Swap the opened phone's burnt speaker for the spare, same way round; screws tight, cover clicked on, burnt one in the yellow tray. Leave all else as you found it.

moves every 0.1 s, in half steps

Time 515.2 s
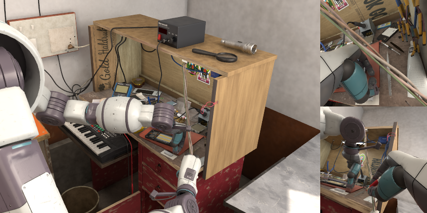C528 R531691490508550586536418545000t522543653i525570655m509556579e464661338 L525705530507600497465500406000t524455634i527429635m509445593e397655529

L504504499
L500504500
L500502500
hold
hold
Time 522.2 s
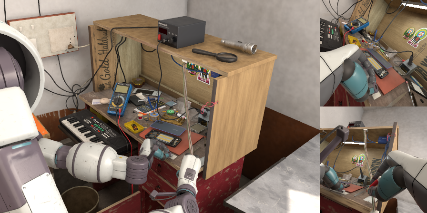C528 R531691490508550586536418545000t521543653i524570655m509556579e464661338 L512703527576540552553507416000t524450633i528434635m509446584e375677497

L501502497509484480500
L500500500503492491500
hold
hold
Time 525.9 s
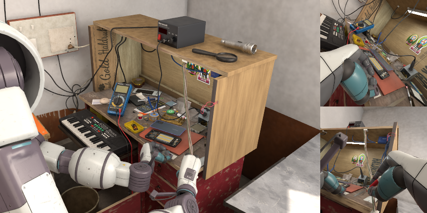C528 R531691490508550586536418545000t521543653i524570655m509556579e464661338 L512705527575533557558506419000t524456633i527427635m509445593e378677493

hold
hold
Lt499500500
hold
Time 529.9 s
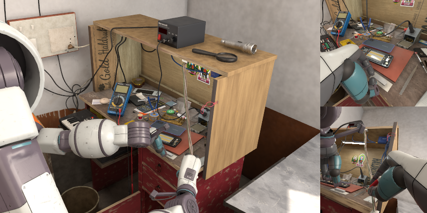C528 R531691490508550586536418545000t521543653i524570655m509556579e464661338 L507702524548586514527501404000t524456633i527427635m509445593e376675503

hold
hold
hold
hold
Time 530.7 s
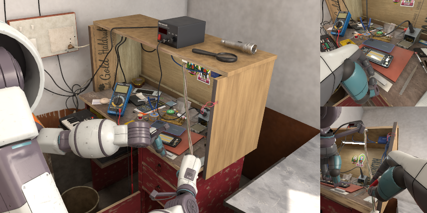C528 R531691490508550586536418545000t521543653i524570655m509556579e464661338 L507702524548586514527501404000t524456633i527427635m509445593e376675503

hold
hold
hold
hold
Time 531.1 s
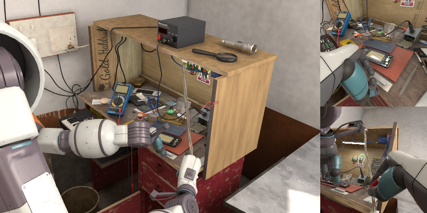C528 R531691490508550586536418545000t521543653i524570655m509556579e464661338 L507702524548586514527501404000t524456633i527427635m509445593e376675503

hold
hold
hold
hold
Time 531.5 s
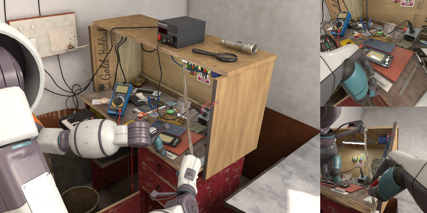C528 R531691490508550586536418545000t521543653i524570655m509556579e464661338 L507702524548586514527501404000t524456633i527427635m509445593e376675503

hold
hold
hold
hold
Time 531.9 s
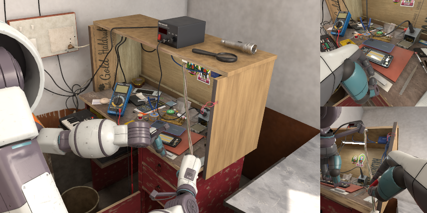C528 R531691490508550586536418545000t521543653i524570655m509556579e464661338 L507702524548586514527501404000t524456633i527427635m509445593e376675503

hold
hold
hold
hold
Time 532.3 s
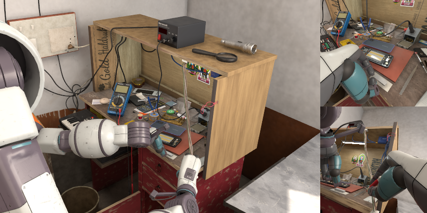C528 R531691490508550586536418545000t521543653i524570655m509556579e464661338 L507702524548586514527501404000t524456633i527427635m509445593e376675503

hold
hold
hold
hold
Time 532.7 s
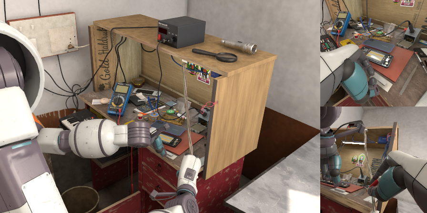C528 R531691490508550586536418545000t521543653i524570655m509556579e464661338 L507702524548586514527501404000t524456633i527427635m509445593e376675503

hold
hold
hold
hold
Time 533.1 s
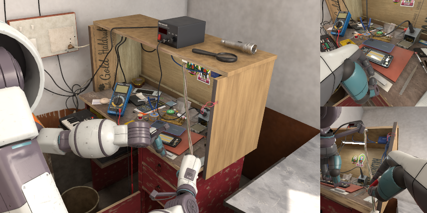C528 R531691490508550586536418545000t521543653i524570655m509556579e464661338 L507702524548586514527501404000t524456633i527427635m509445593e376675503

hold
Rt503508498i501491497
hold
hold
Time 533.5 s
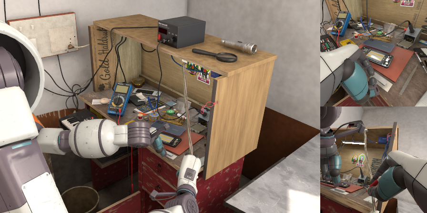C528 R531691490508550586536418545000t522543653i524570655m509556579e464661338 L507702524548586514527501404000t524456633i527427635m509445593e376675503

hold
hold
hold
hold
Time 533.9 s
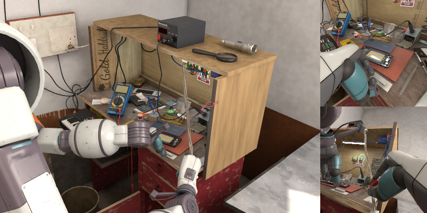C528 R531691490508550586536418545000t523543653i524570655m509556579e464661338 L507702524548586514527501404000t524456633i527427635m509445593e376675503

hold
hold
hold
hold
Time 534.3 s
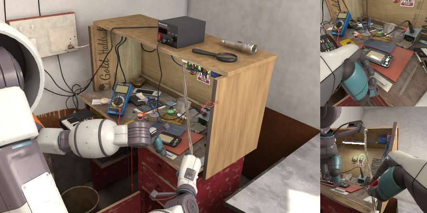C528 R531691490508550586536418545000t523543653i524570655m509556579e464661338 L507702524548586514527501404000t524456633i527427635m509445593e376675503

Rt501509497
hold
hold
hold
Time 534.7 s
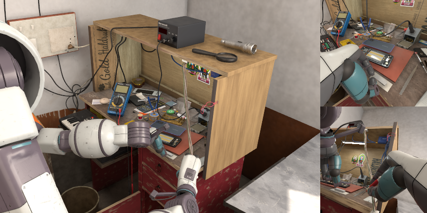C528 R531691490508550586536418545000t522543653i524570655m509556579e464661338 L507702524548586514527501404000t524456633i527427635m509445593e376675503

hold
hold
hold
hold
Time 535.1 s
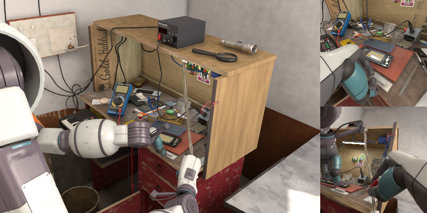C528 R531691490508550586536418545000t522543653i524570655m509556579e464661338 L507702524548586514527501404000t524456633i527427635m509445593e376675503

hold
hold
hold
hold
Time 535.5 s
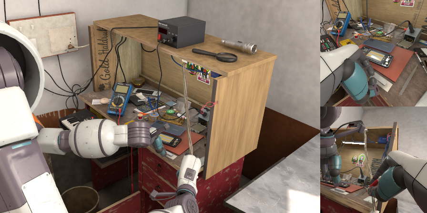C528 R531691490508550586536418545000t522543653i524570655m509556579e464661338 L507702524548586514527501404000t524456633i527427635m509445593e376675503

hold
hold
hold
Rt500509498
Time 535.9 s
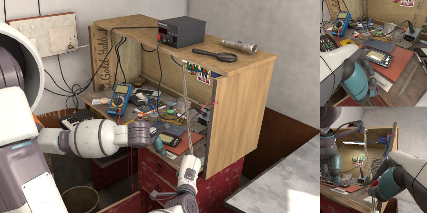C528 R531691490508550586536418545000t522543653i524570655m509556579e464661338 L507702524548586514527501404000t524456633i527427635m509445593e376675503

hold
hold
hold
B499500500
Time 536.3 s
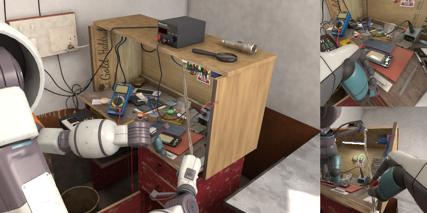C528 R531691490508550586536418545000t521543653i524570655m509556579e464661338 L507702524548586514527501404000t524456633i527427635m509445593e376675503

B490500500
B475500500
B460500500
B452500500
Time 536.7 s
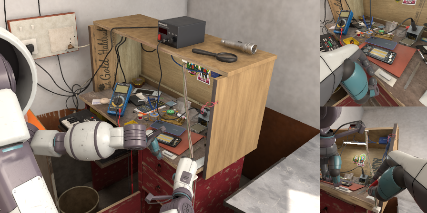C528 R525692485507551586537419545000t521543653i524570655m509556579e458661332 L502704519548587514527501404000t524456633i527427635m509445593e370675498

B454500500
B466500500
L504506507498500501500 B483500500
B497497500
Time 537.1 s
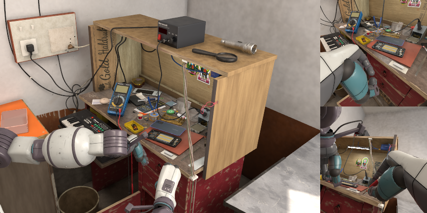C528 R512690474508550586536418544000t521543653i524570655m509556579e446661322 L488701508549586514527501404000t524456633i527427635m509445593e358675488

L507508507 B503490500
B503482500
B500475500
B499470499
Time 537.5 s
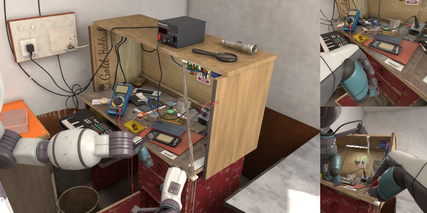C528 R518691472508551586536418545000t521543653i524570655m509556579e451661319 L494703505548587513527500404000t524456633i527427635m509445593e363675484

B499467499
B500465500
B500466500
B500468500
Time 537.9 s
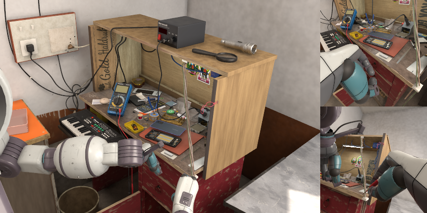C528 R526691461508550586536418545000t521543653i524570655m509556579e460661308 L502702495548587514527500404000t524456633i527427635m509445593e372675474

B500472500
B500478500
B499485500
hold
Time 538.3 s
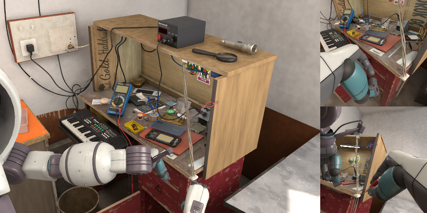C528 R533691452508550586537418544000t521543653i524570655m509556579e466661300 L509702486548587514526501404000t524456633i527427635m509445593e378675466

hold
hold
hold
hold
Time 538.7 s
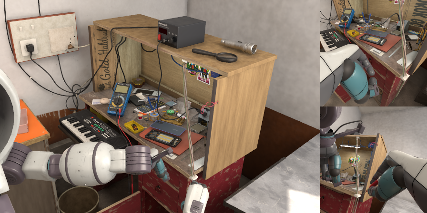C528 R533691453508550586536418545000t521543653i524570655m509556579e466661300 L509702486548587514527500404000t524456633i527427635m509445593e378675466

hold
hold
hold
hold
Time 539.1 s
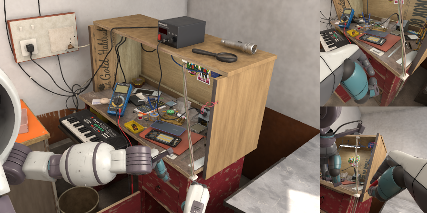C528 R533691452508550586536418545000t521543653i524570655m509556579e466661300 L509702486548587514526500404000t524456633i527427635m509445593e378675466

R518468495500506500500 L471508500503518505500t500499500i500501500
R537434490500514500500 L442518499508534512500m500500499
R545414488499518498500 L425522501511542514500m499500500e398494566
R541416490499518498500 L426520500511544514500e403486570
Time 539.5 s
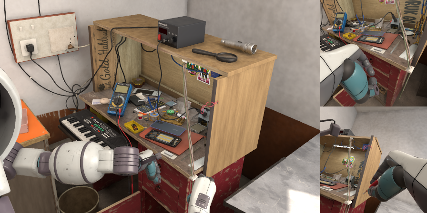C528 R538682451513550585539418542000t521543653i524570655m509556579e466660298 L502705486545589510512505401000t524455633i527428635m509445592e366675474

R543418489499516498500 L432526501510544515500m500500501e407480570
R546418489499516498500 L438534500507544515500e414474566
R548418490499518498500 L446540502508540512500e424472559
R548422493499518498500 L452550503508536512500e434472550
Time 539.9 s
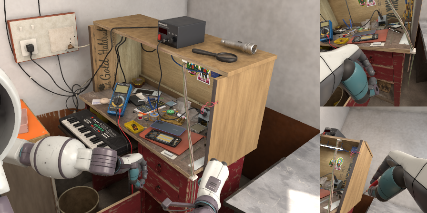C528 R547665449523551583543418539000t521543653i524570655m509556579e468657296 L488710486538592504481512403000t524455633i527428635m509445593e348670487

R549430499499518498500 L459562503507530510500e449478535
R555436507500518500500 L467572505503524508500e459484524
R561452517500514500500 L476582504502520506500e470490517
R565462527499510498500 L483586506504520507500e480490513
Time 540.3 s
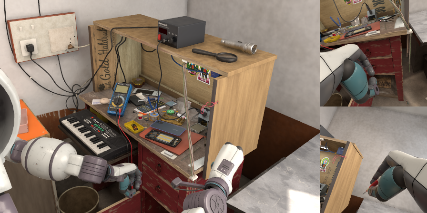C528 R560650449533552579547419533000t521543653i524570655m509556579e473657300 L479726486532595501459514410000t524455633i527428635m509445593e340667492

R572472537499510498500 L485586507504522507500e488492510
R576480544500510500500 L484588508504522507500e491492508
R578490550500510500500 L483590506504520507500e495496508
R579488551499508498500 L485586507503520505500e502496506
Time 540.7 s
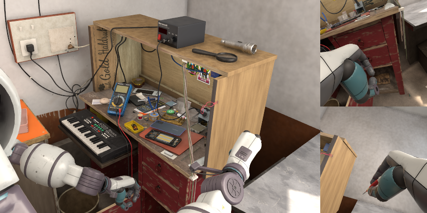C528 R576646458539552576549418531000t521543653i524570655m509556579e483657313 L476744487527596500446515417000t524455633i527428635m509445593e339665494

R579492551499508498500 L484588505503520505500e502498503
R580488550499508498500 L484588505504520507500e506500501
R579490551500510500500 L483588504504520507500e511502498
R579490551499510498500 L484588505504520507500e515504497
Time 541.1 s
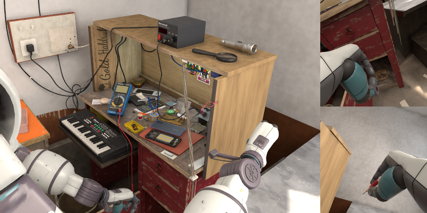C528 R592644468543552574550418528000t521543653i524570655m509556579e492655328 L473762488522597500434515427000t524455633i527428635m509445593e340666494

R580488553499510498500 L485586507504520507500e518504495
R580490553499508498500 L485582507503520505500e519506492
R577490553500508500500 L489552505502512503500
R574490548499508498500
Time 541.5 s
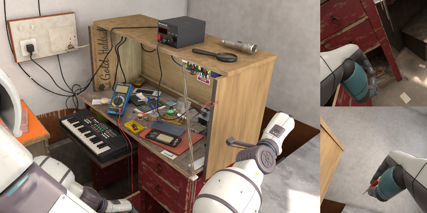C528 R609642478547552571552418525000t521543653i524570655m509556579e500651345 L470778490518598500424514436000t524455633i527428635m509445593e344667493

R547494532499506498500
hold
hold
hold
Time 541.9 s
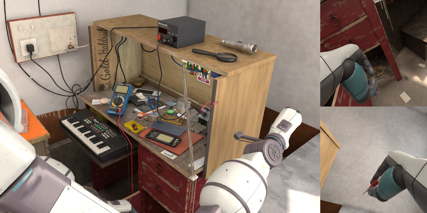C528 R615641482549552570552418525000t521543653i524570655m509556579e502649352 L469778489518598500424514436000t524455633i527428635m509445593e344667492

hold
hold
hold
R500502500
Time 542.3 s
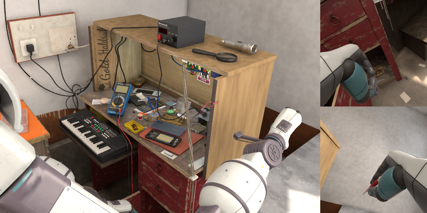C528 R615641482549552570552418524000t521543653i524570655m509556579e501649353 L470778489518598500424514436000t524455633i527428635m509445593e344667492

hold
hold
hold
R500498500 L500502500
R500496500 L499506498e495508492
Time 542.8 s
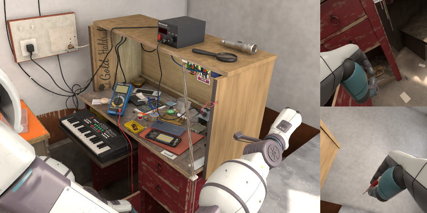C528 R615641482549552570552418524000t521543653i524570655m509556579e501649353 L470778489518598500424514436000t524455633i527428635m509445593e344667492

L498510497e488518482
R500498500 L497514495e484528475
Re510512493 L499514498500502500500e485530477
Re513514494 L497518499e486532478
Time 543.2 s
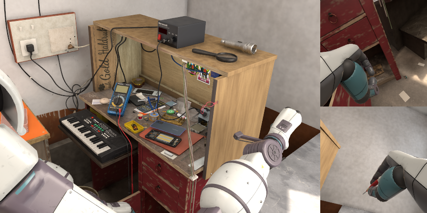C528 R615641482549552570552418525000t521543653i524570655m509556579e503651352 L469780489518598499424514436000t524455633i527428635m509445593e341671488

Re515518493 L497524499500500500500e486536478
Re516522492 L500526500e488542477
Re520524490 L500528500e488546477
Re521524489 L500528500e488546477
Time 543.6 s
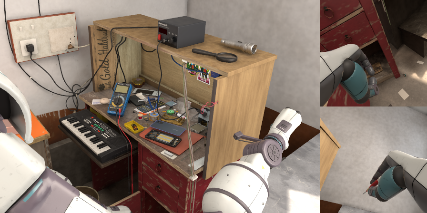C528 R615641482549552570552418525000t521543653i524570655m509556579e506655350 L468786488518598499424513436000t524455633i527428635m509445593e339679484

Re521526489 L499532498e489548479
Re522528490 L500536500e490550478
Re524528489 L501538502e490554478
Re525528491 L503538501e492556477
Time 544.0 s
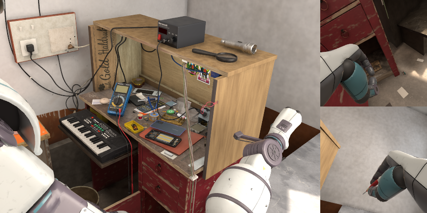C528 R615641482549552570552418525000t521543653i524570655m509556579e510661348 L468794488517598499424513436000t524455633i527428635m509445593e337690480

Re525528491 L503540501e492556477
Re525528491 L501542502e494556476
R500498500e523528492 L501542502e494556476
Re522526493 L501544502e495556474
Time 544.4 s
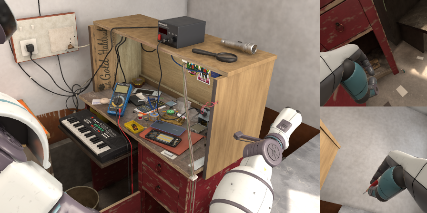C528 R615641482549552570552418525000t521543653i524570655m509556579e515667346 L468802488518598499424513436000t524455633i527428635m509445593e335701475

Re522524493 L503546501e499554472
Re521524496 L503546501e500552471
R500500500e521524496 L501546502e500552471
Re521524496 L501548502e500550474
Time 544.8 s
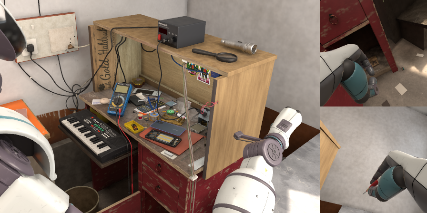C528 R615640482549552570552418524000t521543653i524570655m509556579e520672345 L469812488518598499424513436000t524455633i527428635m509445593e335712470

Re519522497 L501548502e501550473
Re519522497 L501544502e503548475
Re519522497 L500542500e499546477
R499502498e518522498 L502542499e500546478
